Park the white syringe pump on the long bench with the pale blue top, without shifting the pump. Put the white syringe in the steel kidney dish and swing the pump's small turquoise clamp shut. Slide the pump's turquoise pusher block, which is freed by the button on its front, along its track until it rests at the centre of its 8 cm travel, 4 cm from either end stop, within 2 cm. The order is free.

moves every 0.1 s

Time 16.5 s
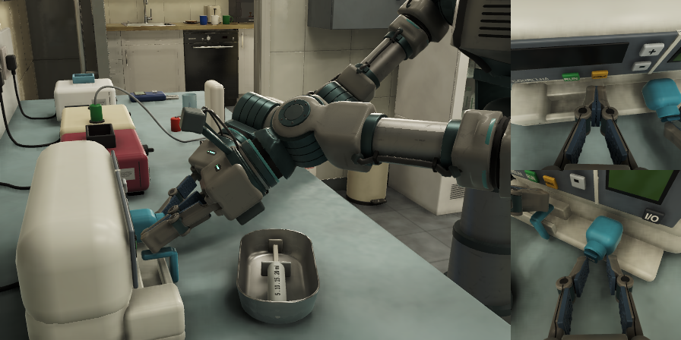C519 R470571419444554437425500566032e541553520 L470564387419556484483502598000e581526356

R503482511 L502508501
R510470521500500500540 L503499501501501497500
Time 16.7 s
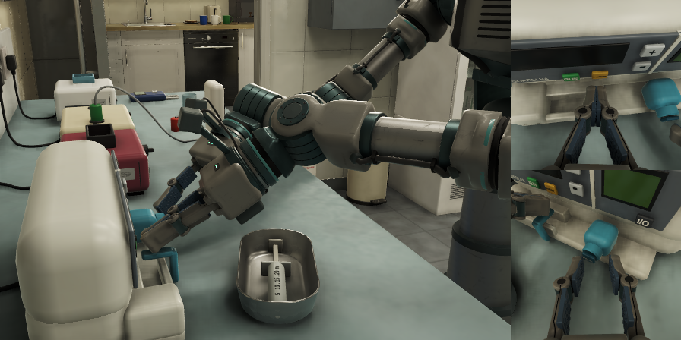C519 R471566421444554437425500566036e541553522 L470564387420558486483501599000e581526355

R516466531500500500540 L511484501
R519469537500500500538 L522469501499500499540
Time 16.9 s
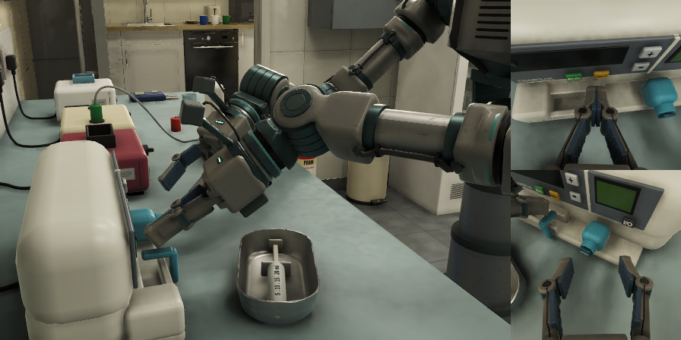C519 R474560428444554437425500566068e541555528 L472560386420559486483501599000e582524354

R518475531 L535464503499500500540
R512484521 L541470503500500500540
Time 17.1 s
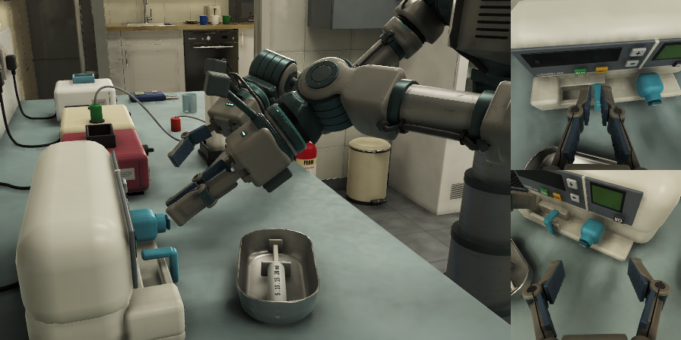C519 R478555434444554437425500566080e541555534 L480553387420559486483502599021e587521350

R506493511 L534480502500500500540e520486487
L522488501500500500540
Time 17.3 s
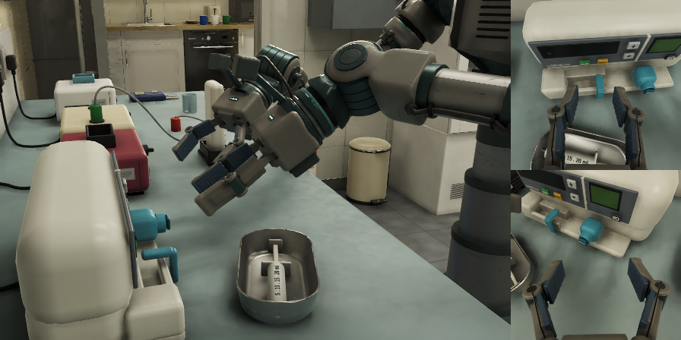C519 R478554436444554437425500566080e541556536 L487549388420559486483502599053e592518347

L511494500500500500535
R501498501
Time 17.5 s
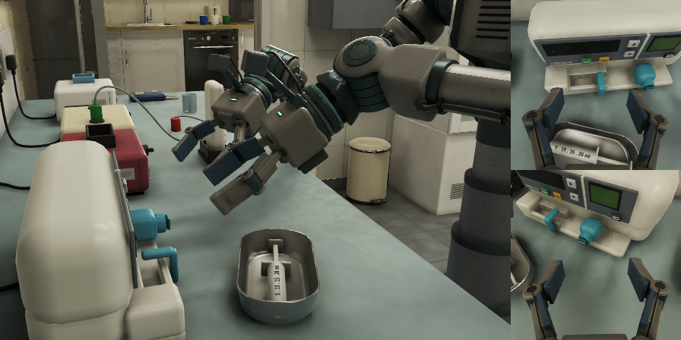C519 R478554435444554437425500566080e541556537 L488549387420559486483501599080e594516346

hold
L501498502
hold
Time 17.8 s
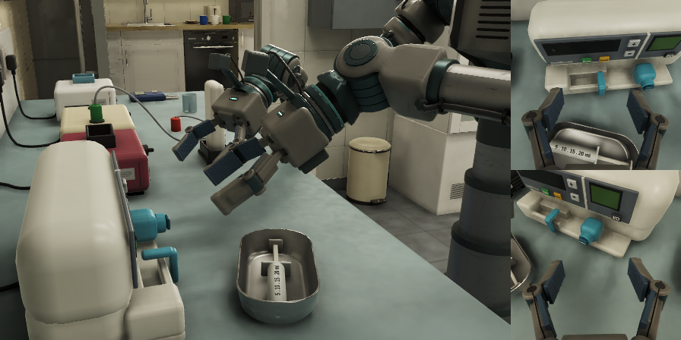C519 R478554435444554437425500566080e541556536 L488548387420559486483501599080e594516346

hold
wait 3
R502498502
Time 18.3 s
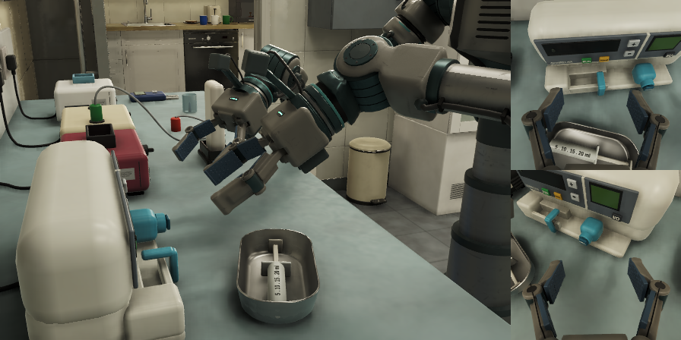C519 R478554435444554437425500566080e541556536 L488548387420559486483501599080e594516346

R503498503
hold
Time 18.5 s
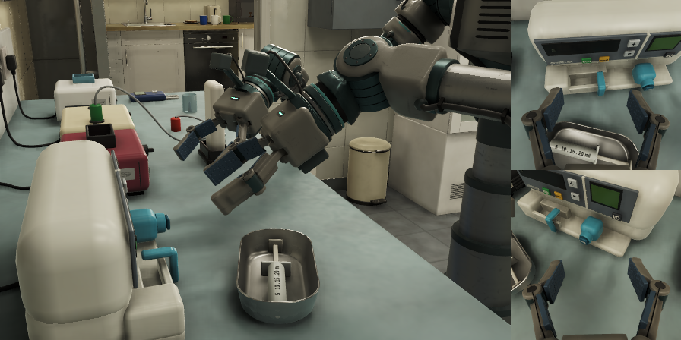C519 R479554436444554437425500566080e541556537 L488548387420559486483501599080e594516346

hold
hold
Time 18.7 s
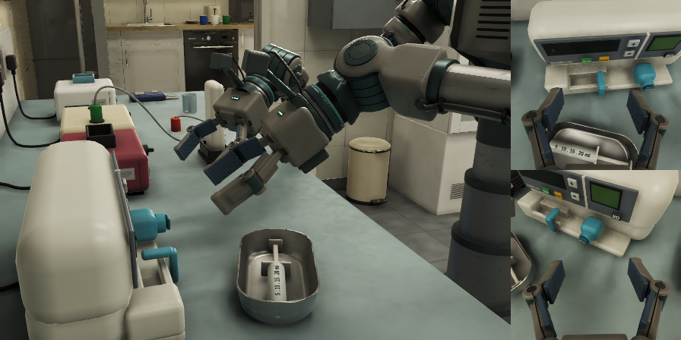C519 R479554436444554437425500566080e541556537 L488548387420559486483501599080e594516346

hold
hold
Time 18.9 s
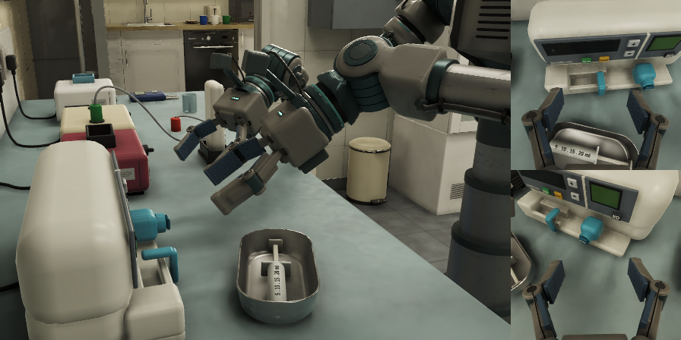C519 R479554436444554437425500566080e541556537 L488549387420559486483501599080e594516346

hold
hold
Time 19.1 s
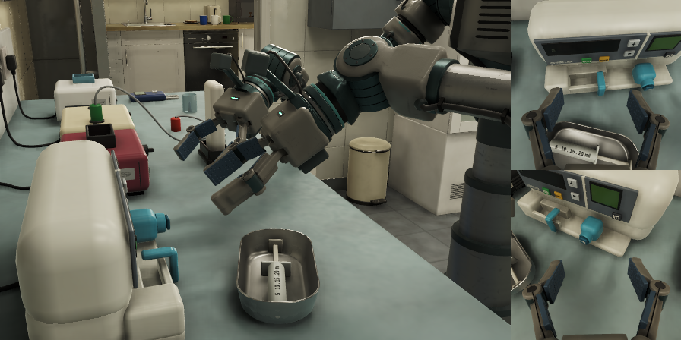C519 R479554436444554437425500566080e541556537 L488549387420559486483501599080e594516346

hold
hold
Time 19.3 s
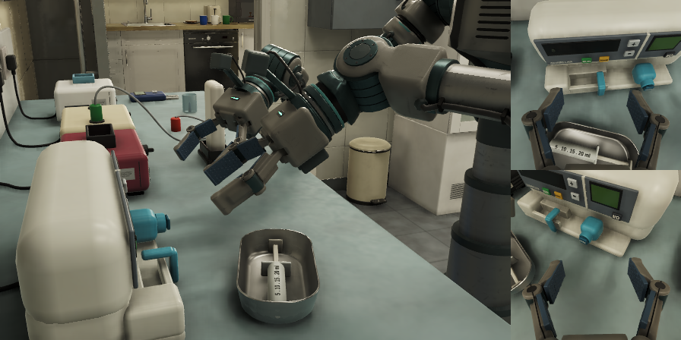C519 R479554436444554437425500566080e541556537 L488549387420559486483501599080e594516346

done
